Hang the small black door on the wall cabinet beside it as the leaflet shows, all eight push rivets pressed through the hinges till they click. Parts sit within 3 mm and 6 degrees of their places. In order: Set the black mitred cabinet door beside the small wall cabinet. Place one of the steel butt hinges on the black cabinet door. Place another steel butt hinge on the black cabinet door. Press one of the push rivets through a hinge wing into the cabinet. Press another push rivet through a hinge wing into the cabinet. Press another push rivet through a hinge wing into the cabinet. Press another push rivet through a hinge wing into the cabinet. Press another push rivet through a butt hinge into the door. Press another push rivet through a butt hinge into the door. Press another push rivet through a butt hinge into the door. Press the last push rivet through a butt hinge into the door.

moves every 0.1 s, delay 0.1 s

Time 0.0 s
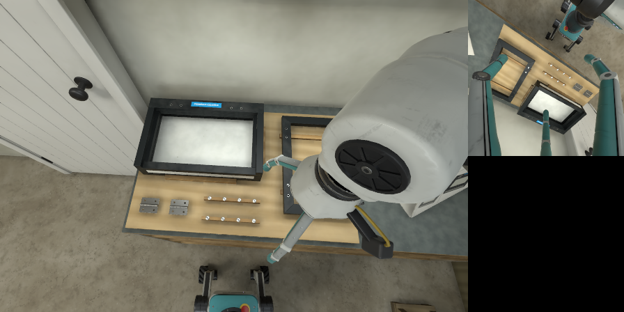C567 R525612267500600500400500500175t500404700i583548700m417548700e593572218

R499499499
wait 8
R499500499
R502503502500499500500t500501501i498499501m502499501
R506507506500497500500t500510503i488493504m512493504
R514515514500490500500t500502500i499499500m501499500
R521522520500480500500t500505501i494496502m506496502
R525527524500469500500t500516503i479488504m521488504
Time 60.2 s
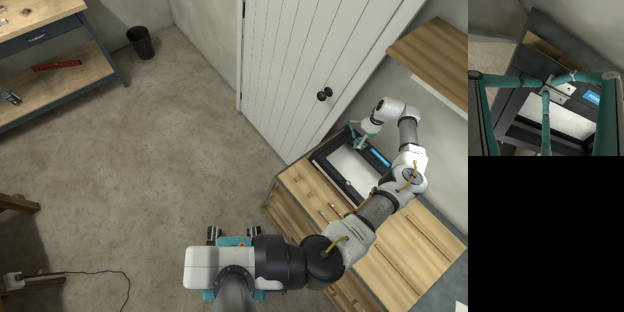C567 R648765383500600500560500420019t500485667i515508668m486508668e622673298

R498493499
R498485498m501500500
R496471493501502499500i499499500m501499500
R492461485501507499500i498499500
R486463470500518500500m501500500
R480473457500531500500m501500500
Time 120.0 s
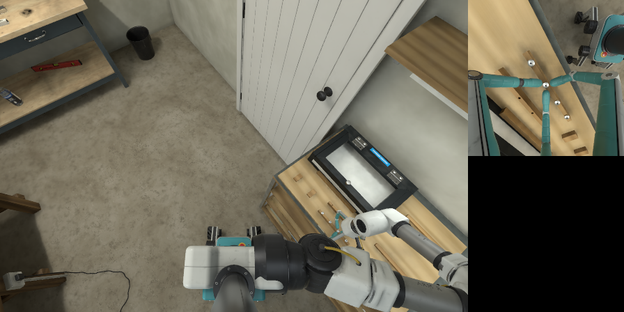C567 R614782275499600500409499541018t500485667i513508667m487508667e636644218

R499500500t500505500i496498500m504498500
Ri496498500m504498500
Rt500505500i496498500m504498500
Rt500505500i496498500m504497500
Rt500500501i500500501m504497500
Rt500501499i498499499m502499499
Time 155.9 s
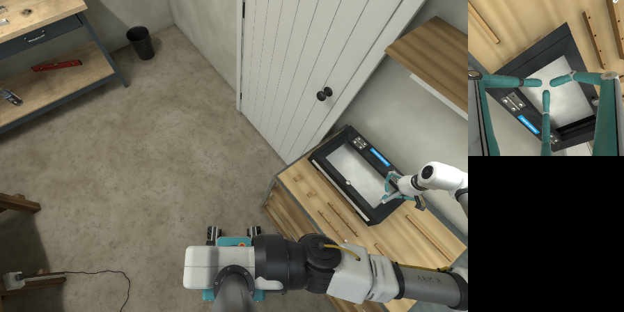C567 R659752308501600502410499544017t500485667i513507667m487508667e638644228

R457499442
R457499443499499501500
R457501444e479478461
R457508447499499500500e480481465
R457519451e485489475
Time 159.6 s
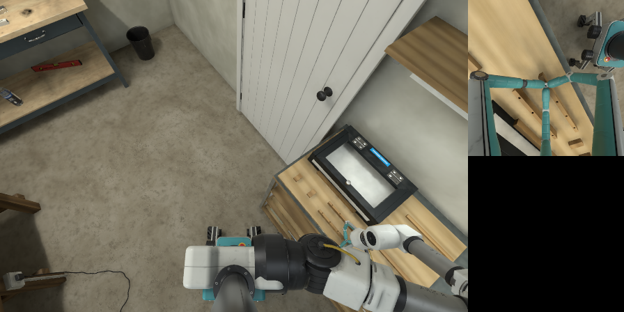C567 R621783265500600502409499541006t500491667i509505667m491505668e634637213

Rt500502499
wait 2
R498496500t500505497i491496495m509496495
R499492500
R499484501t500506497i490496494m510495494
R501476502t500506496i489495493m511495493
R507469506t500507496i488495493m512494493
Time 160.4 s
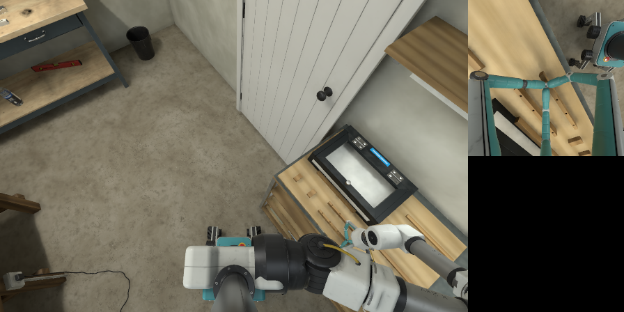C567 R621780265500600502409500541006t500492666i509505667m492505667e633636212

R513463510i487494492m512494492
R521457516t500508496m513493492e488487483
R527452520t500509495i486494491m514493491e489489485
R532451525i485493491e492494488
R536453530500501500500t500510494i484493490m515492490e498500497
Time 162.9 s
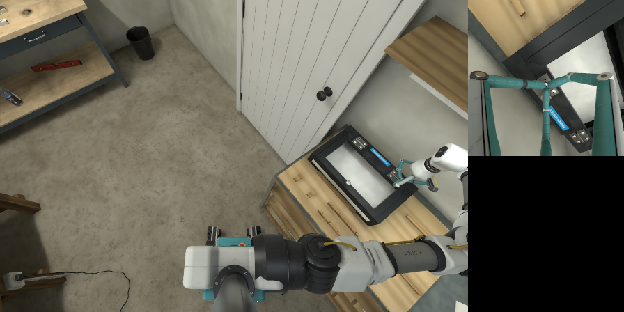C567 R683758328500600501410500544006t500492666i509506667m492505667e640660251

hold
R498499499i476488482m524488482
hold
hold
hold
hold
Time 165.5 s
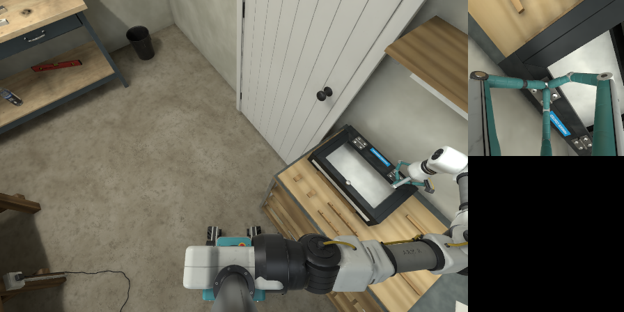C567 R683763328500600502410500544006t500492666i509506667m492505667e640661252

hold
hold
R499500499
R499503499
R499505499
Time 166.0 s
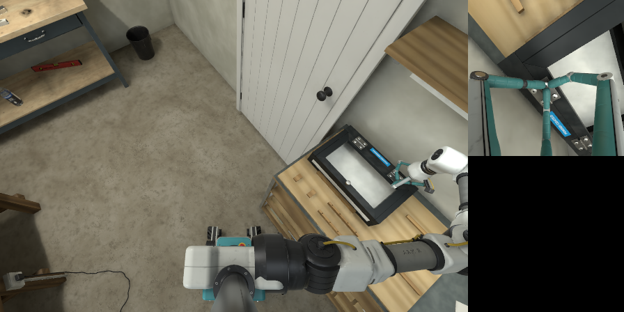C567 R683763328500600502410500544006t500492666i509506667m493506667e640661252

R499506499
R498506499i474489481
R498507499
R498509499
R498512499
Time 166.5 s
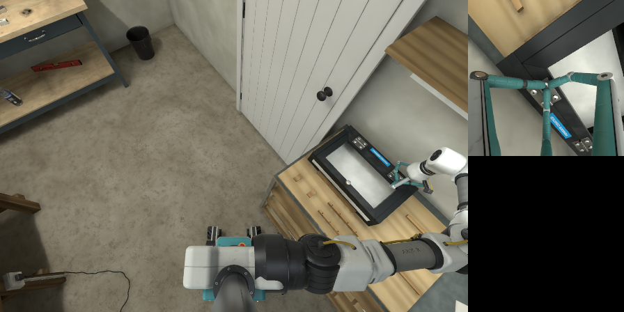C567 R684765329501600502411500545006t500492666i509506666m493506666e641662253

R498513498
R498515498t500517488i478487485m521486485
R498517499
R498518499
R501500500500500500500
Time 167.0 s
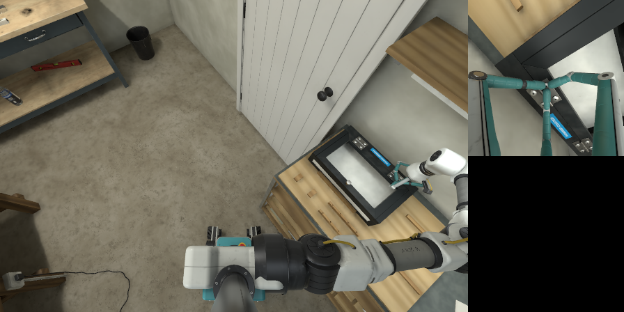C567 R686765329501600503411499545006t500492664i510505664m493506665e642662254

hold
hold
hold
hold
hold
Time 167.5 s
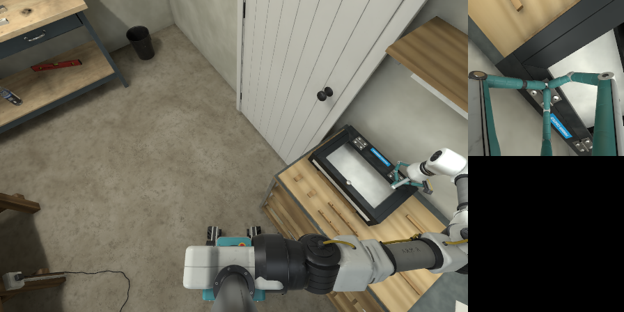C567 R685765329501600503411499545006t500492664i510505665m493506665e641662253

R501499500t500510494i486492492m513491492
R501496500t500502499i497498499m503498499
R501491500t500499500i500500501m500500501
R500483499t500498500i501501500m499501500
R495468498t500497500i501501499m497501499
R487456494t500494501i504502500m493503500
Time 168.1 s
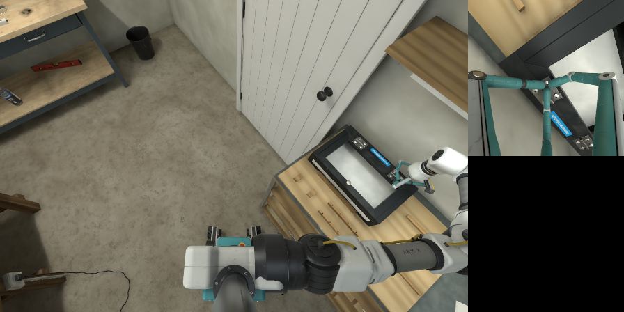C567 R684762328501600503411500545008t500491665i510506666m493506666e640661252

R471453489t500488502i509505501m489505501
R456456482t500484502i513508501m485507501
R442465477t500483510i515509511m485507509
R435472474i510506509m490505509
R431477473e494475464
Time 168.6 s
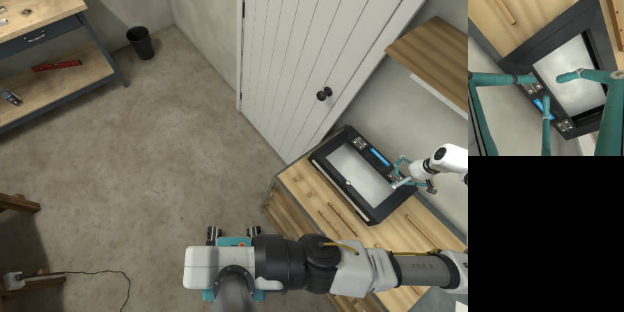C567 R670746323502600503411500545049t500469672i527516673m474515672e640651240

R430480473t500499501e493479466
R430481473
R431481473
R433482473
R438483475
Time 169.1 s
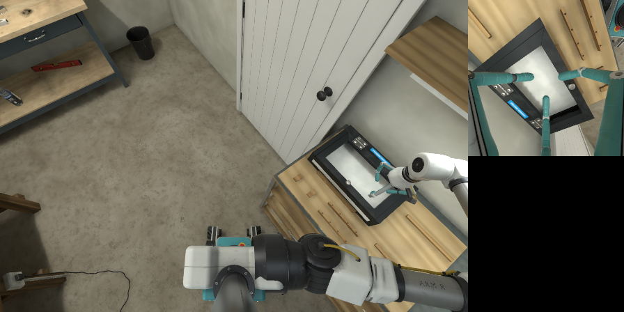C567 R643738312502600503411500545054t500467675i529517675m471517676e637641225

R446486479e493489482
R456488483e495494487
R467491488
R478493491
R487496495
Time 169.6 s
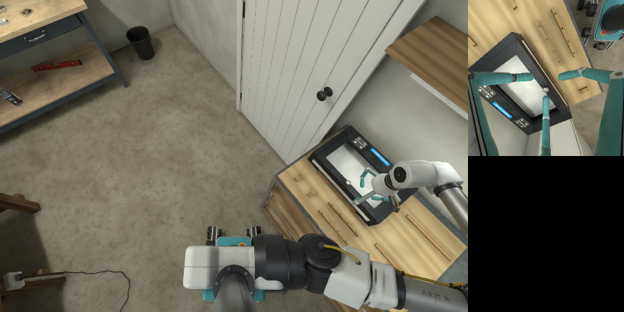C567 R625734305502600503411500545054t500467675i529517675m471517676e635636218

R493498497
hold
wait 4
R498499500
R498499501
hold
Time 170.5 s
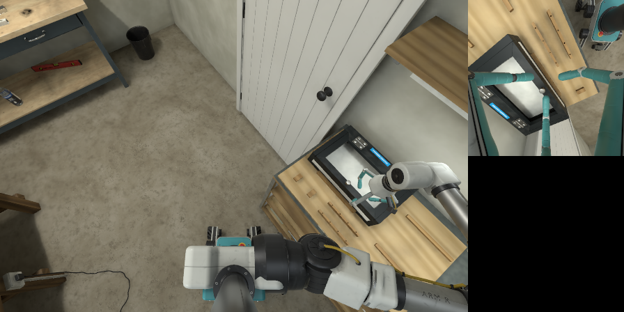C567 R623733304501600503411499545054t500467675i529517675m471517676e635635217

hold
R499499500
hold
hold
hold
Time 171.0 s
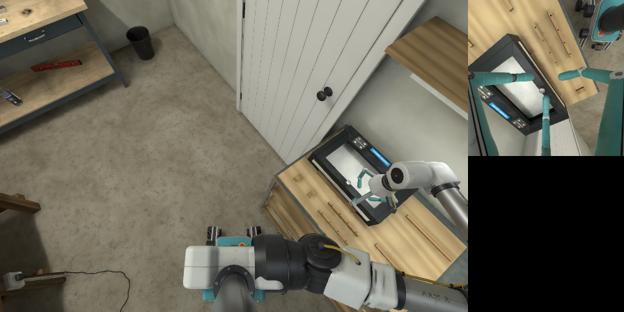C567 R623733304501600503411499545054t500467675i529517675m471517676e635635218

hold
hold
hold
hold
hold
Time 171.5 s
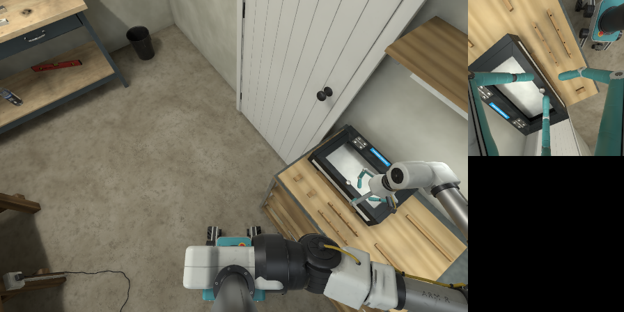C567 R623734304501600503411499545054t500467675i529517675m471517676e635635218

done
